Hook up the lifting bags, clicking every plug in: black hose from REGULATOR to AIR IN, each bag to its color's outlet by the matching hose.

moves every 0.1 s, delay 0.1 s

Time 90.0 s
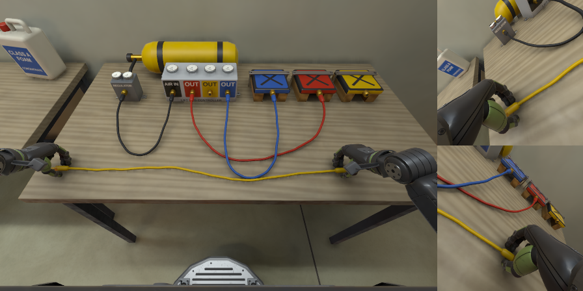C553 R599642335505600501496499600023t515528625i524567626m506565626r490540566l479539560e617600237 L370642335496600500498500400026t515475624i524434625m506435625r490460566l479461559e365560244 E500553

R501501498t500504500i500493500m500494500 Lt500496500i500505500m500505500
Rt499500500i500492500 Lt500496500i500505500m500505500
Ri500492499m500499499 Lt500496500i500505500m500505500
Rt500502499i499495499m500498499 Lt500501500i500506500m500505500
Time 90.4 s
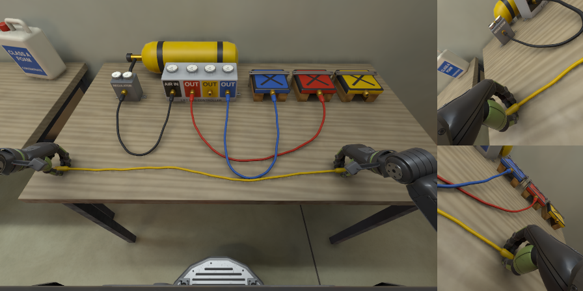C553 R599641335505600501496499600014t515530625i524561626m506560626r490540566l479539560e617600237 L371642335495600500497500400016t515471624i524439626m506440625r490460566l479461559e365560244 E500553

Rt501512497i499496498m500495498r500500499l500500499 Lt500496499i499502499m500502499
Rt502520494i498494497m500492497r500500497l500500497 Lt501488497i499504498m500504498r500499498l500500498
Rt503524492i498491496m500490495 Lt502479494i498506497m499506496r500500497
Ri498490496r500500497l501500497 Lt502478493i499508497m499508496r500500497l501500497
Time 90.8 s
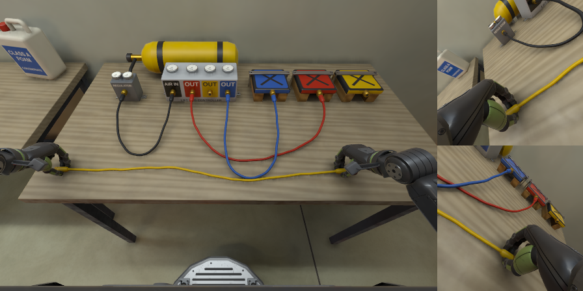C553 R599642335505600501496499600012t515531625i524558626m506559626r490540565l479539558e617600237 L371642335495600500497500400013t515471624i524442625m506443625r490460565l479461559e365560244 E500553

R501499499m499489495r500500497 L500498500i498510497m499509496r500500497
R501494499t502521493l500500498 L500493500r500500497l501499498
R500485499500499499500r500500497l500500498 L501484500500500502500r500500497l500500498
R499472499501497493500 L505472499501503508500r500500497l500500498
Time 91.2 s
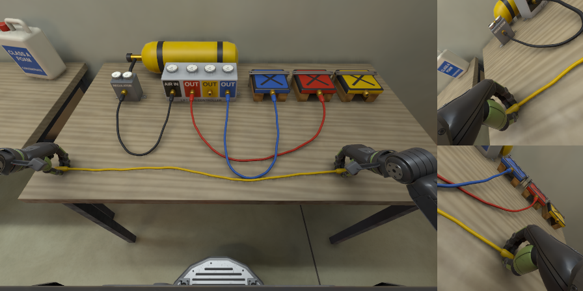C553 R599641334505600500496500600011t515532624i524558625m506558625r491540561l479539555e618599237 L371641335495600500497500400012t515469624i523442626m506442625r490460562l479461556e365559244 E500553

R498462500501494487500m500490496r500500497l500501498 L509462499501507513500
R497459500502490485500 L512459499501510515500r500499497l500499498
R496460499502488486500 L515460500502512514500
R495463499502485489500r499501499l500501498 L517462500502514511500
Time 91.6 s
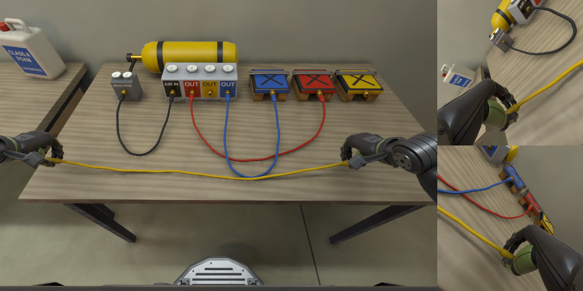C553 R598627335521598503487499599011t515532625i524558625m507558626r491540558l479540553e622592241 L373627335479598502488500401012t515469624i523442626m506442625r490460558l479460553e365548243 E500553

R496465500502483493500 L518465499502517508500i499511496r499499499l500499499
R496468501502482495500 L519469500502518505500
R496472501501482496500t502522492r500502499e507482502 L520472501502518504500
R496478502501482497500 L521477501502518503500i498510496r500498499l500499499
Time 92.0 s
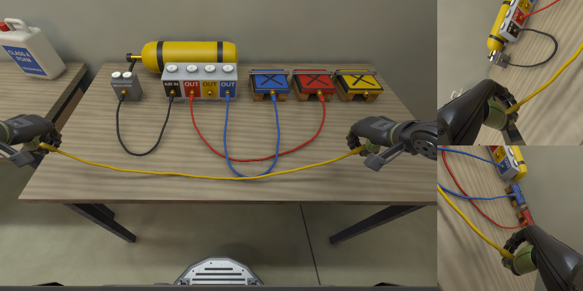C553 R597611335532594513463500593011t516532625i524558625m507558626r490540557l478541551e627582243 L381612336468594512465500406012t515469624i524442626m506442625r490459557l478459552e366537241 E500553

R496482502502482497500 L521481501501519503500
R496487502502481498500 L522486501501519502500
R495491501501481499500 L522490501502519502500
R495494501501481499500 L523494501502519501500
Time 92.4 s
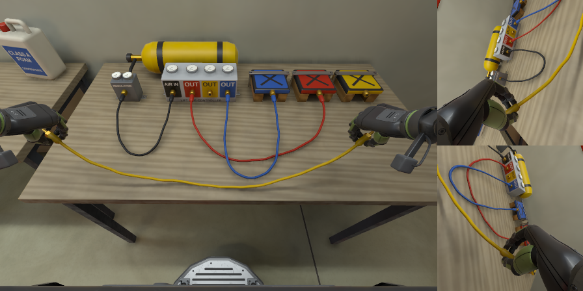C553 R595604337531592524439500579011t516532624i524559625m507558626r490542556l478541551e629577243 L390604337469592523440500420012t515469624i524442626m506442625r490457556l478458551e367531241 E500553

R495495501501481499500 L525495500501519501500
R495496501501481499500 L526496500501519501500
R495497501501482499500 L526496501501519501500
R496497501501483499500 L525497501501517501500
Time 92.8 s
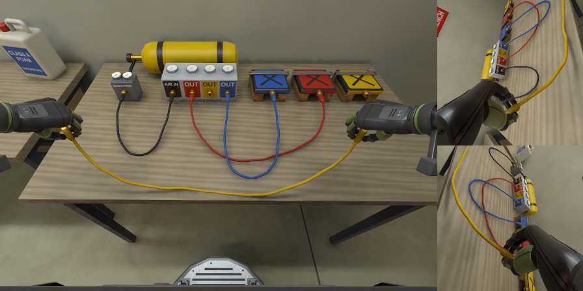C553 R592602338524591533419500559011t516532624i524559625m507558626r490542556l478541551e630574243 L401602338475591533420500440012t515469624i524442625m506442625r490457556l478458551e366537242 E500553

R496497501501485500500 L521498501501515500500
R496498501501485500500 L520498501501514500500
R495498502501483500500 L523497503501516500500
R496500505501482500500 L526499506501518501500
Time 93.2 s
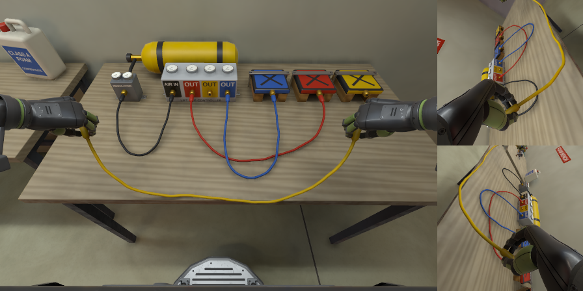C553 R590601339517590540408500538011t516532624i524559625m507558626r490542556l478541551e630574245 L411602339483590539408500460012t515469624i524442625m506442625r490457556l478458551e365562245 E500553

R497504510501482500500 L526505510501519501500
R497512516501482500500 L524513516501519500500
R496524524501483500500 L521525525501518500500
R496527525501486499500 L517527525501514500500
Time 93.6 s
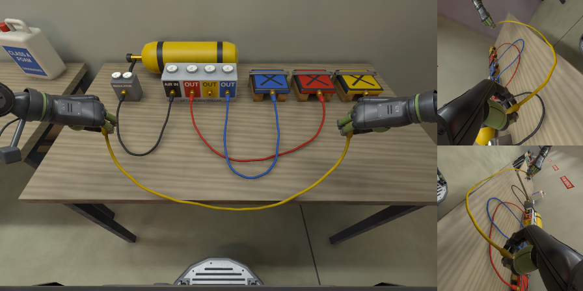C553 R588603344505590544401500512011t517532624i524559626m507558625r490542556l478541551e627579254 L422604344494590544401500487012t515469624i524442626m506443625r490457556l478458551e371579258 E500553

R497516515t500521493i498490497r500501499 L509516514501507500500
L502503502501502500500
R500498496501500500500
hold
